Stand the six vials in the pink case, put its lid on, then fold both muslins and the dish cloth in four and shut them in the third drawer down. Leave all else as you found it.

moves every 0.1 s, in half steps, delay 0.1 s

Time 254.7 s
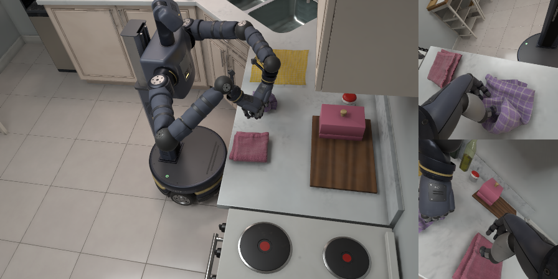C550 R521787518505600500599495486018t515524624i515569625m506543574r491540566l479539560e432774485 L535814563524595521571468563012t515473624i515434625m506456575r490460566l479461560e520764640

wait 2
Li499498500
hold
L500502502498500502500t500509500i499489500
L505502505495500507500t500517500i500478499
L507502507491500509500t500524500i500466498
L507504507491500509500t500526500i501458495
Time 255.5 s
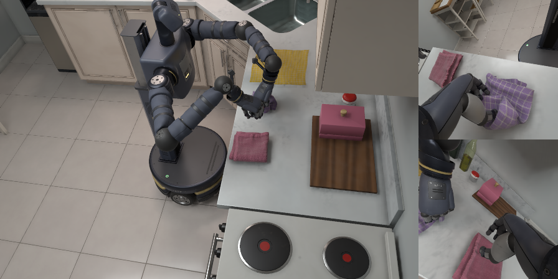C550 R521786518505600500599495486018t515524624i515569625m506543574r491540566l479539560e432774485 L536814564521596518572472563029t515485624i515424625m506456575r490460566l479461560e521765641

L507506505493500509500t500524499i503457490
L507510505495500507500i503469489
L509506505497500505500t500509498i503488494
L507498507497500505500i499506504
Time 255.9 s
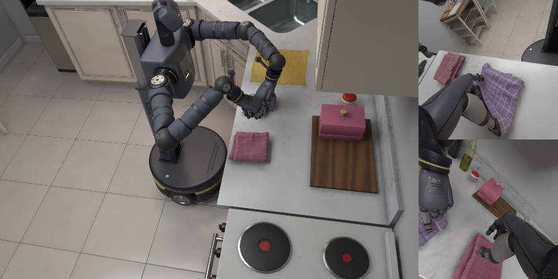C550 R521787518505600500599495486018t515524624i515569625m506543574r491540566l479539560e432774485 L537815565515598513574480565079t515511623i517378615m506456575r490460566l479461560e522767644

L505500507495500505500t500501500i498515508
L505504505495500505500i498515507
L505506503497500505500
L507506505499500504500i499504501
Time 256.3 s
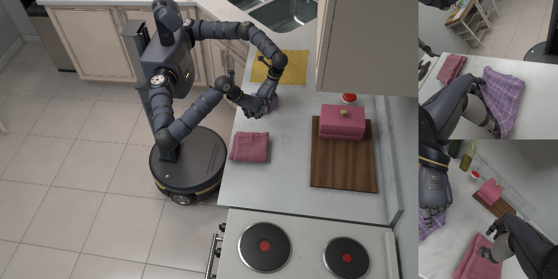C550 R521786518505600500599495486018t515524624i515569625m506543574r491540566l479539560e432774485 L538815565511599509574486565073t515513623i515393623m506456575r490460566l479461560e523769646

L507506507498500502500
L507506507498500502500
L507506507498500502500
L507506505498500502500i501498500
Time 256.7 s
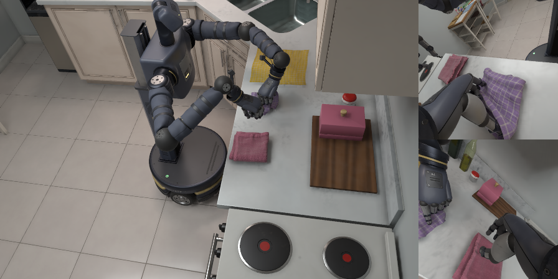C550 R521786518505600500599495486018t515524624i515569625m506543574r491540566l479539560e432774485 L539815566508599507575489565071t515513623i514397624m506456575r490460566l479461560e524770647

L507506505
L507506507500500502500
L507506507i501500500
L507504505498500500500
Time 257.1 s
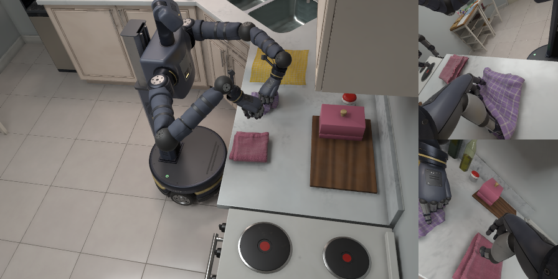C550 R521787518505600500599495486018t515524624i515569625m506543574r491540566l479539560e432774485 L540816567506600505575492566073t515513623i515392623m506456575r490460566l479461560e524772648

L507504505498500500500i501503501
L507504505
L507504505500500500500i501504501
L507506505500500502500i500504502
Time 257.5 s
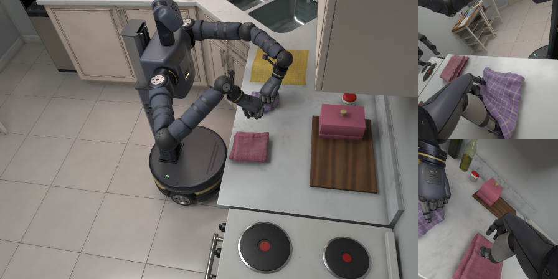C550 R521786518505600500599495486018t515524624i515569625m506543574r491540566l479539560e432774485 L541816568505600504575494566073t515513623i515392623m506456575r490460566l479461560e525772649

L507506505
L507506505500500500500i500504502
L507506505i500505502
L507506505500500500500
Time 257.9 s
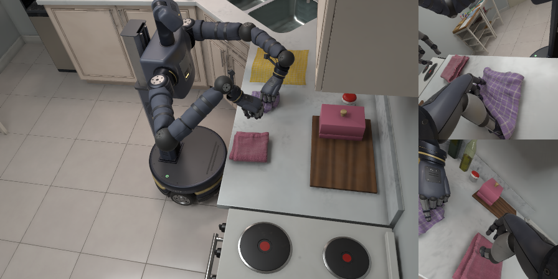C550 R521786518505600500599495486018t515524624i515569625m506543574r491540566l479539560e432774485 L542816569503600502575496566073t515513623i515392623m506456575r490460566l479461560e525773650

L505506505i500505502
L505506503
Li500505502
Li501505502
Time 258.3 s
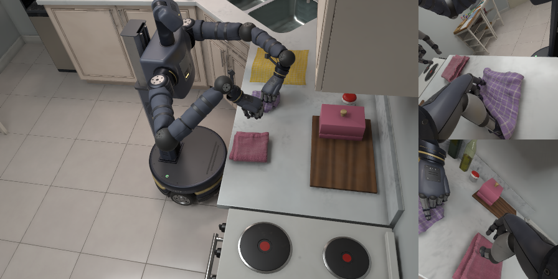C550 R521786518505600500599495486018t515524624i515569625m506543574r491540566l479539560e432774485 L543816570503600502575497566073t515513623i515394624m506456575r490460566l479461560e525774650

Li501505502
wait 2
L502500502
L502492502
L502486500i500504501
L502480500i500501500
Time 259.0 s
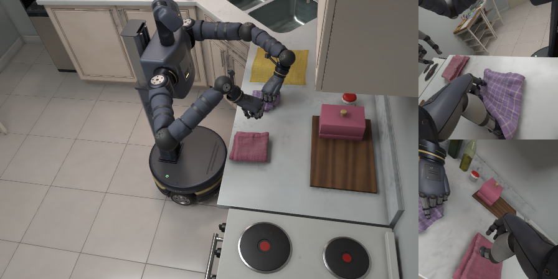C550 R521787518505600500599495486018t515524624i515569625m506543574r491540566l479539560e432774485 L543816570503600502575496566071t515513623i516397625m506456575r490460566l479461560e525773650

L500474500i499496499
L500468500
L500464500
L500462500
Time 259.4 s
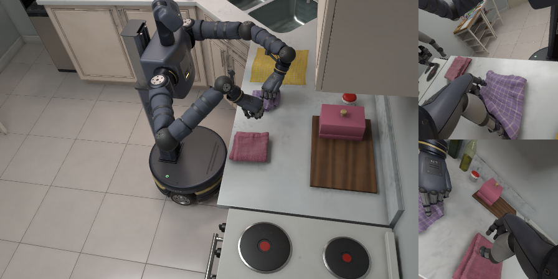C550 R521786518505600500599495486018t515524624i515569625m506543574r491540566l479539560e432774485 L543810570503600503575496566072t515513623i515396624m506456575r490460566l479461560e525771649

L500464500i500499500
L500466500
L500474500
L500482500
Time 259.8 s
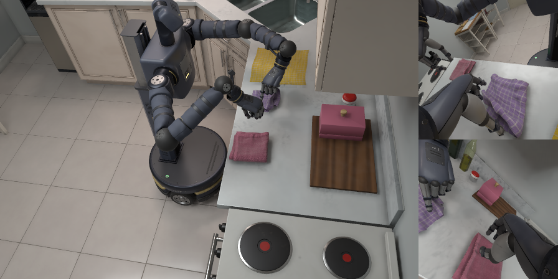C550 R521786518505600500599495486018t515524624i515569625m506543574r491540566l479539560e432774485 L543802570504600503575496566072t515513623i515395624m506456575r490460566l479461560e524767648

L500490500
hold
hold
Rt500504500i500497500 L503498510500494500500t500496501i500504501e505492518
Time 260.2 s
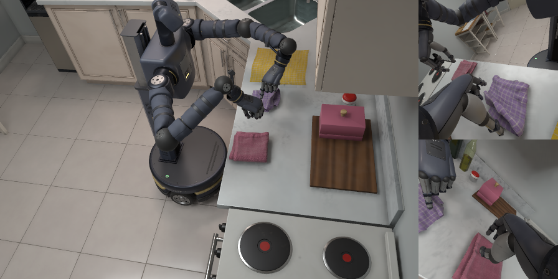C550 R521787518505600500599495486018t515524624i515569625m506543574r491540566l479539560e432774485 L543800570503600503575496566072t515513623i515395624m506456575r490460566l479461560e523766647

Rt500505500i500496500 L507496521498486500500t500488501i500512501
Rt500505500i500496500 L511494535498476500500t500488501i500512501
Rt500504500i500496500 L512494543498470502500t500487500i500509499
Rt500504500i500496500 L513492547498468502500t500487500i500509499
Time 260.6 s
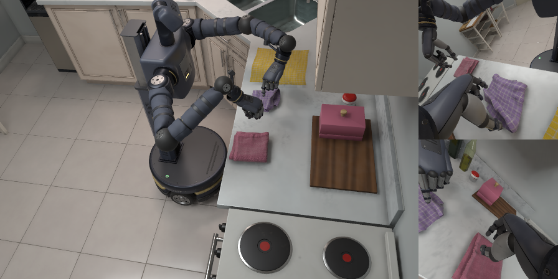C550 R521787518505600500599495486011t515528624i515566625m506543574r491540566l479539560e432774485 L545799573503600502568496573055t515502624i515407626m506456575r490460566l479461560e525765655

Ri500495500 L513492547498470500500t500488500i500510500
Rt500504499i500495499l500500499 L513492547498470500500t500493500i500507500m500500499r500500499l500500499
R500500502t500501500i500498500l500500499 L513492547498468502500t500498500e501490573
R501502508500500498500t500507498i501493498m500500499r500500499 L513492547498468502500t500497500i500505500e498486567
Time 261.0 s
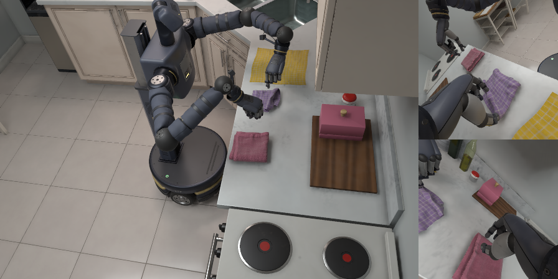C550 R521787518505600500599495486005t515533624i516561625m506543574r491540566l479539560e432774485 L547798583502600502550498587036t515489624i515418625m506456575r490460566l479461560e528765671

R503504518t500500501i500501501m500500501r499500500l500500501 L513490547498470500500t501488499i501513499m500500497r500500498l500500498
R506504525500502498500t500505499i501495499m500500499r500500499l501500500 L513492547498470500500t500498500i500503500m499500500r500500501l500500501
R509506533498502498500t500497501i500504501m500500501r500500501l500500501 L515492546498468500500t500502500i500496500m500500501r500500501
R509508537498500498500 L515492546500468502500l500500501
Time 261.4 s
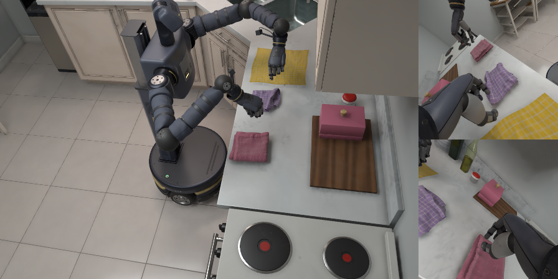C550 R522787521506600500599494486000t515536624i516558625m506543574r490540566l479539559e433774485 L550796593501600500528499596024t515481624i516427625m506456572r490460565l479461558e527762686

R507506537499500496500i499504501 L513492545500468502500
R507506535 L513496545498468500500e484488555
R507508535500502498500 L513498545498470500500
R509508537499502496500 L515500546500470500500
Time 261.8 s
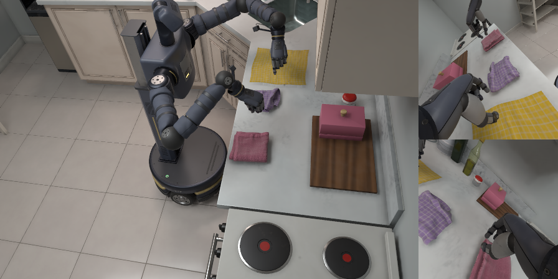C550 R524789529508600499599492486004t515534624i516561626m506543575r490540566l479539560e438774486 L553794603500600500504500600033t515486624i515420625m506456574r490460566l478461560e524761698

R509508535 L515500546500468500500
R509508535499500496500 L515500544500468500500
R507510533 L513502545500470500500
R505514534499500496500 L513502545500470500500e478490540
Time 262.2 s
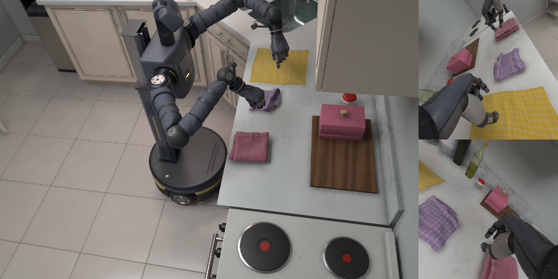C550 R526790537511599498598489485004t515533624i516561626m506543575r490540566l479539560e443774487 L556795613500600499480501598033t515486624i515420625m506456574r490460566l478461560e520759708

R507514533499500496500 L515502546500468500500
R505516534499500496500 L513502545500468500500
R505516534499502494500 L513502545500468500500
R507516533 L515502544500468498500
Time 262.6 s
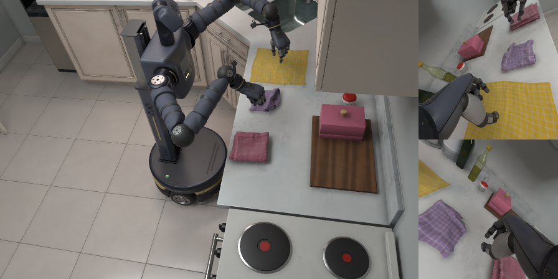C550 R527794544513599498598486485004t515533624i516561626m506543575r490540566l479539560e448775489 L559795623500600499458501591033t515486624i515420625m506456574r490460566l478461560e515758716

R507518533499500496500 L515500544502470498500
R505518534499500494500 L513502545502470500500
R505516532 L513502545500468500500e479494525
R505516534499500496500 L513502547500468500500e477492526
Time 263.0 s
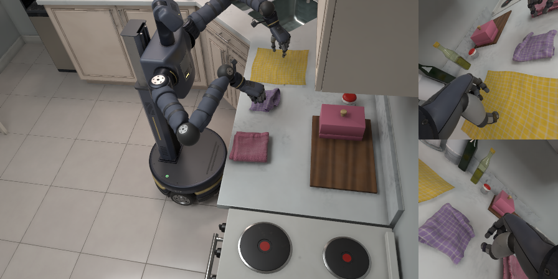C550 R529797551517598497597482484004t515533624i516561626m506543575r490540566l479539560e453777491 L562795633501600499438501578033t515486624i515420625m506456574r490460566l478461560e511758723

R507518531499502494500 L513500547500468500500
R506520529 L513502545500470500500
R506520525499500496500 L515502544500470500500
R505524519 L515502544500468500500
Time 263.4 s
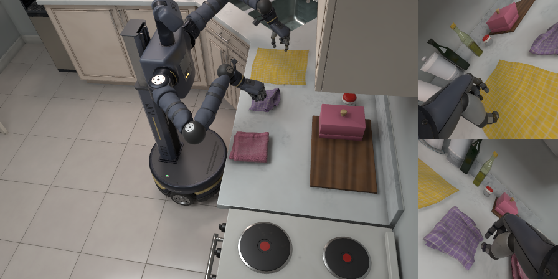C550 R530801558520598497596479483004t515533624i516561626m506543575r490540566l479539560e459778494 L565796643501600499421502561033t515486624i515420625m506456574r490460566l478461560e506757728

R504528516500500498500 L513502545500468500500
R505530509 L513502545500468500500
R505532503 L512502543500470500500
R504532499 L512500539502474500500
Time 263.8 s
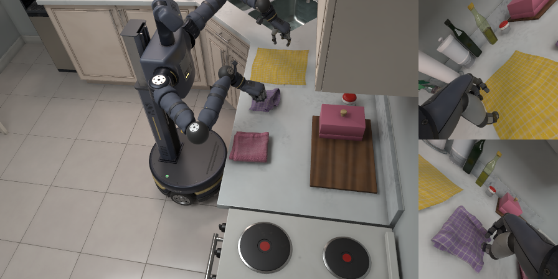C550 R531807562522597496596478483004t515533624i516561626m506543575r490540566l479539560e462781496 L568796653501600499409502541033t515486624i515420625m506456574r490460566l478461560e503758732

R502528498 L511500533502478500500
R502520500 L507500523500482500500
R502512500 L504502516500488500500
L501502508
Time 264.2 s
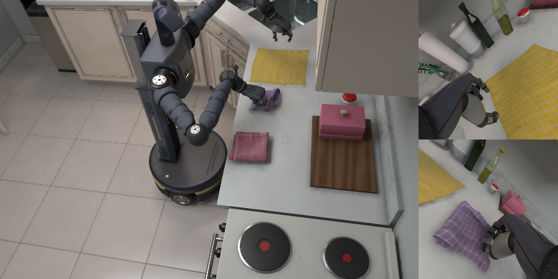C550 R532813562522598496596478483004t515533624i516561626m506543575r490540566l479539560e461784496 L570797660502600499403502524033t515486624i515420625m506456574r490460566l478461560e501759733

R500502500
L500500500
hold
hold
R500506500
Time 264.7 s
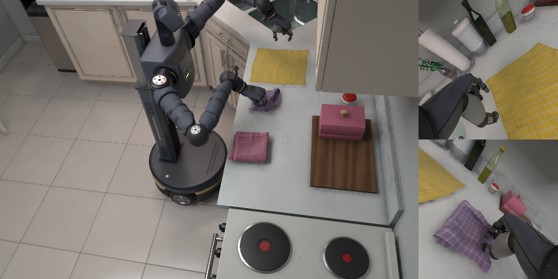C550 R532814562522597496596478483004t515533624i516561626m506543575r490540566l479539560e461785496 L571797661502600499403502522033t515486624i515420625m506456574r490460566l478461560e501759734

R500512500
R500512498
R500510498
Rt499498501
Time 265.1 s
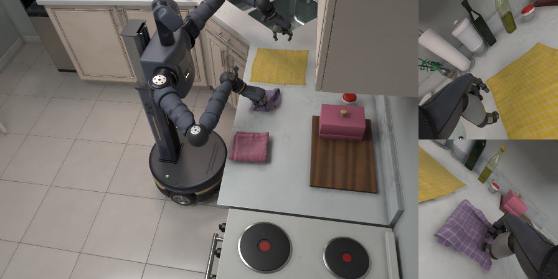C550 R532815562522597496596477483003t515535624i516561626m506543575r490540566l479539560e461785496 L570797661502600499403502522033t515486624i515420625m506456574r490460566l478461560e501759734

R502506500t499497501
Rt499496501
R500504498
Rt500495501
hold
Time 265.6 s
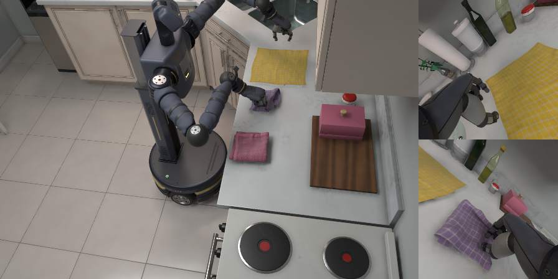C550 R532815562522597496596478483002t515535624i516561626m506543575r490540566l479539560e461785496 L571797661502600499403502522033t515486624i515420625m506456574r490460566l478461560e501759734

hold
Rt499491501i499503500
R504506497501500504500t499480501i499512500
R508506497501500508500t500469499i500520500
R508506499501500510500t500459497i500525500
R506508499499500508500t501452494i500526500
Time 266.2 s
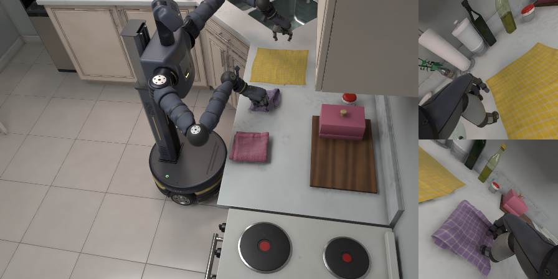C550 R533814561520598497596480483019t515524624i515572626m506543575r490540566l479539560e462785496 L571797661502600499403502522033t515486624i515420625m506456574r490460566l478461560e501759734

R506510499499500508500t501453489i500524498
R506510499501500506500t501465487
R508504497501500504500
R506498497t500494495
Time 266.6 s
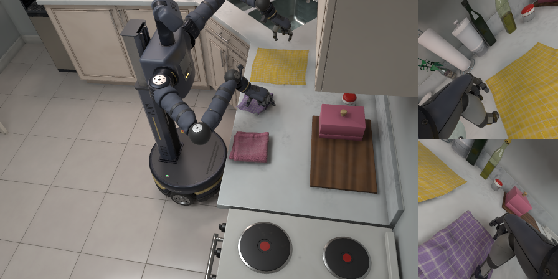C550 R534815561514599497598486483086t516472616i515603625m506543575r490540566l479539560e464784497 L571797661502600499403502522033t515486624i515420625m506456574r490460566l478461560e501759734

R506500499500500502500t499509505
R506502499t499517509
R508504499500500502500t499519509
R508506499500500502500t499513506
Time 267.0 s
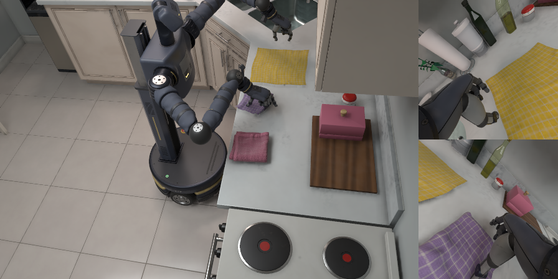C550 R536815561512599498598488483083t516476618i515604624m506543575r490540566l479539560e464784497 L571797661502600499403502522033t515486624i515420625m506456574r490460566l478461560e501759734

R508508499500500502500t500512504
R508508497500500502500t500511504
R508506497t501512504
R508506497500500500500t501511504
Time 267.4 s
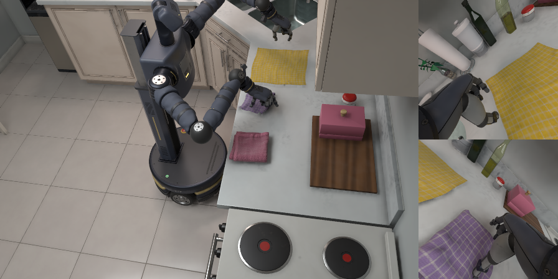C550 R537815561509600498598491483075t514484621i515604624m506543575r490540566l479539560e465784498 L570797661502600499403502522033t515486624i515420625m506456574r490460566l478461560e501759734

R508506497t501510503
R508506499500500500500t501509503
R508508499
R510508497
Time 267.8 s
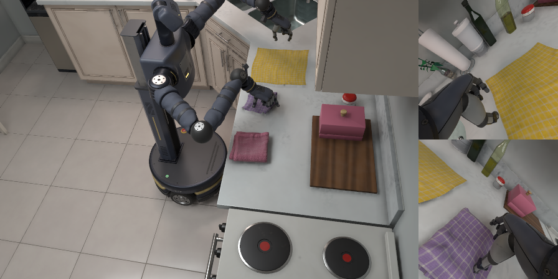C550 R538815561508600498598492483068t514491624i515604624m506543575r490540566l479539560e466783499 L570797661502600499403502522033t515486624i515420625m506456574r490460566l478461560e501759734

R510506497t502505501
R508506499500500500500t502504501
R508506499
R508506499t501502501
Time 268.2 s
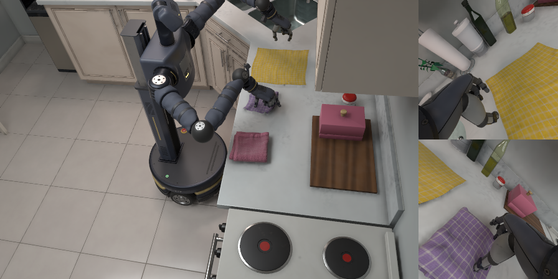C550 R540815560507600499598493483067t515492624i515604624m506543575r490540566l479539560e467783499 L570797661502600499403502522033t515486624i515420625m506456574r490460566l478461560e501759734

R508506499t501502501
R508506497t501502501
R506506497500500500500t501502501
R506506497
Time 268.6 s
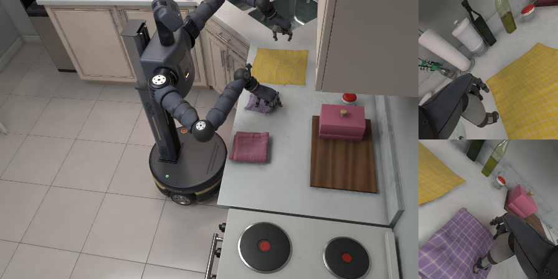C550 R541815560507600499598493483069t515490624i515604624m506543575r490540566l479539560e467783500 L571797661502600499403502522033t515486624i515420625m506456574r490460566l478461560e501759734

R508506497t501503501
R508506499
R506506499500500500500
R506506499
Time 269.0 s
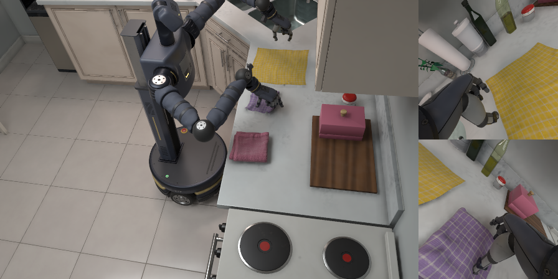C550 R543815560506600499598494483071t516488623i515604624m506543575r490540566l479539560e468783500 L571797661502600499403502522033t515486624i515420625m506456574r490460566l478461560e501759734

hold
R502506498t500504501
hold
hold
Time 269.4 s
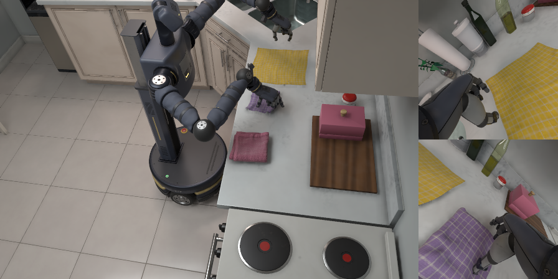C550 R543815560506600499598494483071t516488623i515604624m506543575r490540566l479539560e468783500 L571797661502600499403502522033t515486624i515420625m506456574r490460566l478461560e501759734

hold
R500500500
R500494500
R502486500
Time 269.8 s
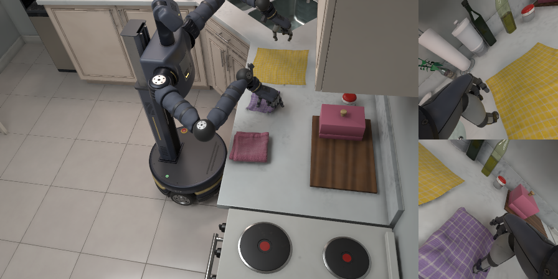C550 R543815560506600499598494483069t516490624i515604624m506543575r490540566l479539560e468783500 L571797661502600499403502522033t515486624i515420625m506456574r490460566l478461560e501759734

R500480500
R500474502t499498500
R501468504t499497499
R501464506
